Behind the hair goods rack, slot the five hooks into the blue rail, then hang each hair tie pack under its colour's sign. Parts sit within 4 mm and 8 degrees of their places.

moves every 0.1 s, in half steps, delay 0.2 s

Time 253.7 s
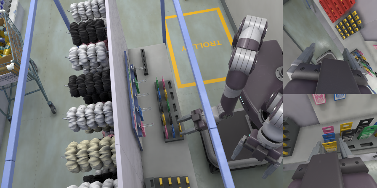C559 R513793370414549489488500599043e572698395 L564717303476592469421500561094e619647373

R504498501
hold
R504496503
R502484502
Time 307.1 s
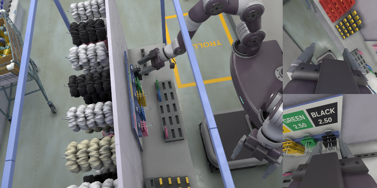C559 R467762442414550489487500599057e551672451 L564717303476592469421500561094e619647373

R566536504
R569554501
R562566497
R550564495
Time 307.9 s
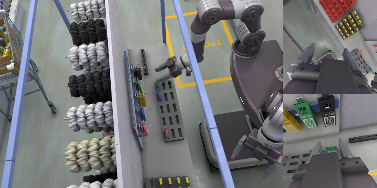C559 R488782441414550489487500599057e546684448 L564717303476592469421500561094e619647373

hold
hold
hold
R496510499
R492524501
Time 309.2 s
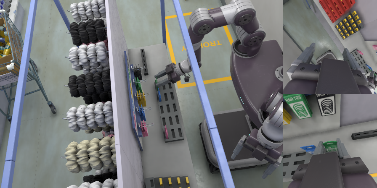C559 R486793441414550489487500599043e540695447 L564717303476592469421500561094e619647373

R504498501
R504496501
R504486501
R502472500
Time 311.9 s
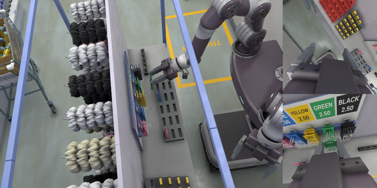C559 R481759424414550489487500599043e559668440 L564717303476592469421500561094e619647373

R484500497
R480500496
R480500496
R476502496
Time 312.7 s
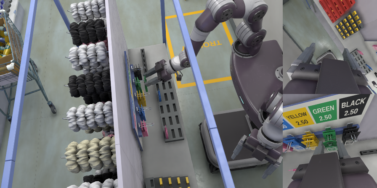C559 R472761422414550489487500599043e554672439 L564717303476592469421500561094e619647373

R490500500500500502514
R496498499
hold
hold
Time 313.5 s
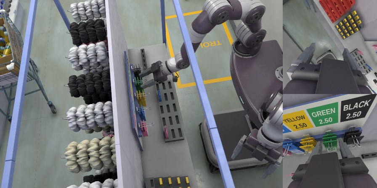C559 R469761421414549489487500599057e552673439 L564717303476592469421500561094e619647373

R548518507
R566536508
R568554506
R560566503
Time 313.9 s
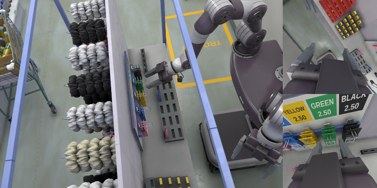C559 R479766423414549489487500599057e554674438 L564717303476592469421500561094e619647373

R550564503
R538556503
R526540503
R516522501
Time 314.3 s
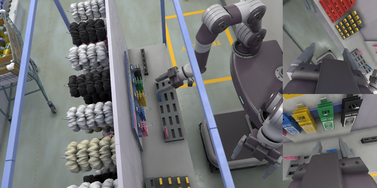C559 R490780423414549489487500599057e550683434 L564717303476592469421500561094e619647373

R508508499
hold
hold
R496512501
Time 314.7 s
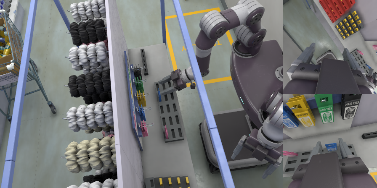C559 R492783423414549489487500599057e549686432 L564717303476592469421500561094e619647373

R492526501
R488536500
R486538499
R490530498
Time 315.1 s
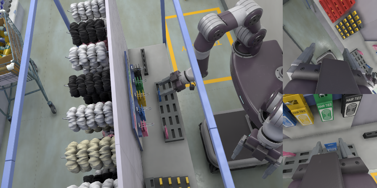C559 R490788423414549489488500599057e546691432 L564717303476592469421500561094e619647373

R496518499500500500486
hold
R504500503
R506498501498500498497
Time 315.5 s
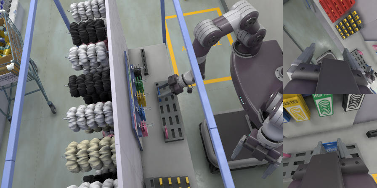C559 R488793422414549489488500599043e544696431 L564717303476592469421500561094e619647373

hold
R504498501500500500500
R504496503
R502486502
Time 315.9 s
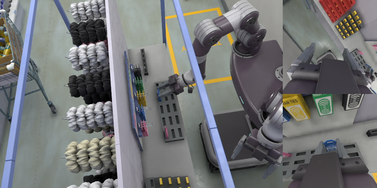C559 R489793423414550489488500599041e544695431 L564717303476592469421500561094e619647373

R502470500e504472503 Le502500500
R502448500500500500503
R500426500
R501412494
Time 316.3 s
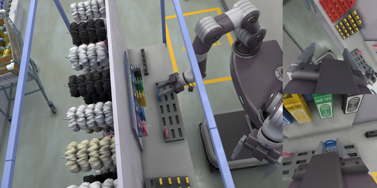C559 R489786423414550489487500599042e546689432 L564717303476592469421500561094e619647373

R501404482500500502497
R500410457
R498424435500500500500
R499450416
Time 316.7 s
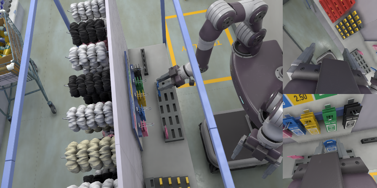C559 R489767418414549489487500599041e558672434 L564717303476592469421500561094e619647373

R499472404
R499488404
R498496410500500500503
R493498428
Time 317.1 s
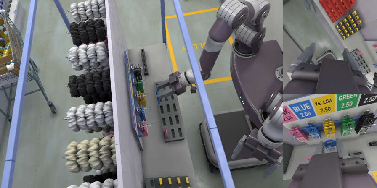C559 R489760398414550489488500599041e563670425 L564717303476592469421500561094e619647373

R490498445
R488498465500498500497
R491498482
R495498493
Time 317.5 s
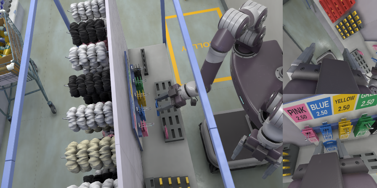C559 R487760385414550490488500599041e563673418 L564717303476592469421500561094e619647373

hold
hold
hold
R500498502498500502503
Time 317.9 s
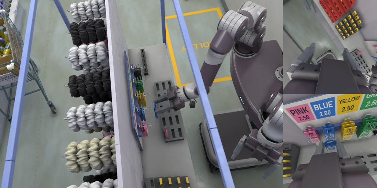C559 R486760384414550489488500599041e562673417 L564717303476592469421500561094e619647373

hold
R502498502500500500497
hold
hold
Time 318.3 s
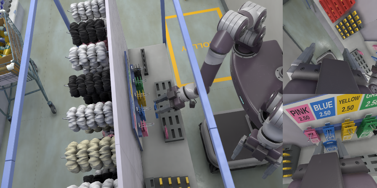C559 R486760384414550489488500599044e562673417 L564717303476592469421500561094e619647373

R492498501
R484496501
R480498500
R480500498
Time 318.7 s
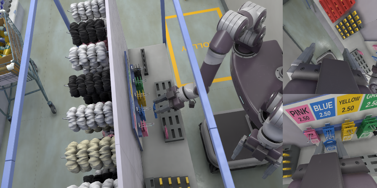C559 R484759384414550489488500599041e561673417 L564717303476592469421500561094e619647373

R478502500
R476504500
R474504497
R472502497
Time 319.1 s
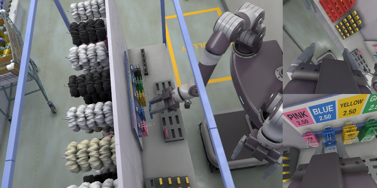C559 R479760383414550489488500599041e558675417 L564717303476592469421500561094e619647373

R480502498
R490500500500500500516
hold
hold
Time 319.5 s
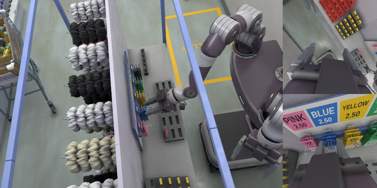C559 R474761382414550489488500599041e556677417 L564717303476592469421500561094e619647373

hold
hold
hold
R514502503
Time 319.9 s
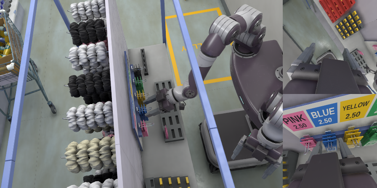C559 R474761382414550489488500599057e556677417 L564717303476592469421500561094e619647373

R532508504
R556524496
R574540485
R573554469
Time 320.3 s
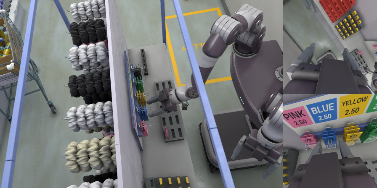C559 R481764382414550489488500599057e558678415 L564717303476592469421500561094e619647373

R561564454
R551564453
R542554461
R529536473
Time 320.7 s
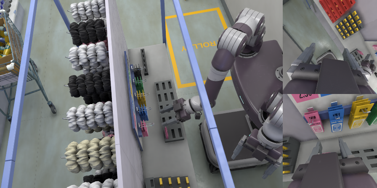C559 R494777373414550490488500599057e563687404 L564717303476592469421500561094e619647373

R517522485
R509508496
R504502499
hold
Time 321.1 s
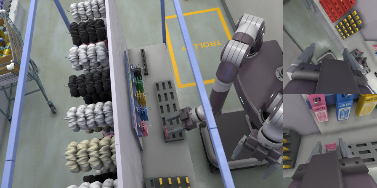C559 R499783369414550490488500599057e565692399 L564717303476592469421500561094e619647373

R500498502
hold
hold
R496510501
R490524500
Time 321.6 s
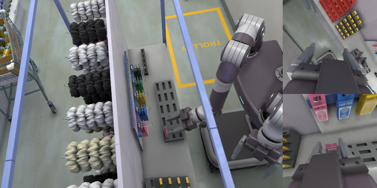C559 R499783368414550489488500599057e565692399 L564717303476592469421500561094e619647373

R486534499
R486538501
R489530502
R494516501500500500486
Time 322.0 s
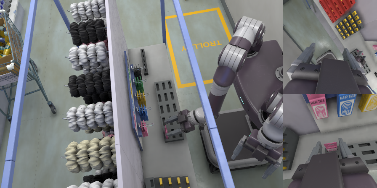C559 R496790368414550490488500599057e562698398 L564717303476592469421500561094e619647373

R500506502
hold
R504498501
R504498501
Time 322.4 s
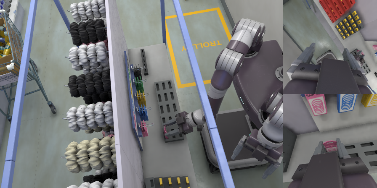C559 R495793368414550490488500599043e561701397 L564717303476592469421500561094e619647373

R504498503
R504496503
R504486503
R502472502
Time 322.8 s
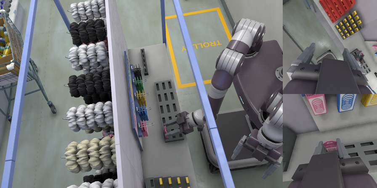C559 R496793368414550490488500599043e561700397 L564717303476592469421500561094e619647373

R502452502
R500430502
R500414502
R500406502
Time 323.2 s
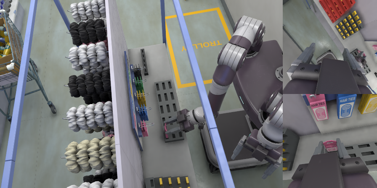C559 R496782368414550489488500599043e563692400 L564717303476592469421500561094e619647373

R494410499
R487422494
R476446487
R466468484
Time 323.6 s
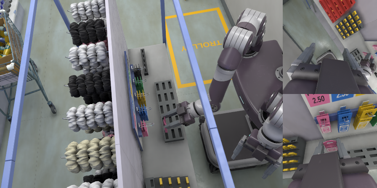C559 R495764367414550489488500599043e567678407 L564717303476592469421500561094e619647373

R472484487
R481494492
R492496497498498502500
hold
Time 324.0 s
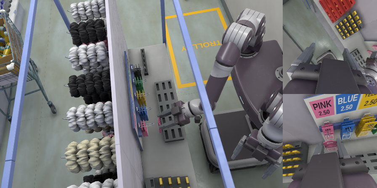C559 R488760364414550490488499599043e565678407 L564717303476592469421500561094e619647373

R502498502
hold
R500498502
R494498501
R486498501
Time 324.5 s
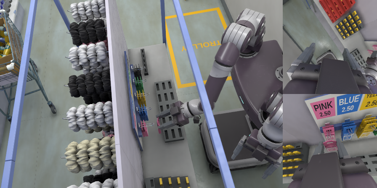C559 R488760364414549489487500599043e564678407 L564717303476592469421500561094e619647373

R480498500
R478498500
R476502498
R476506498
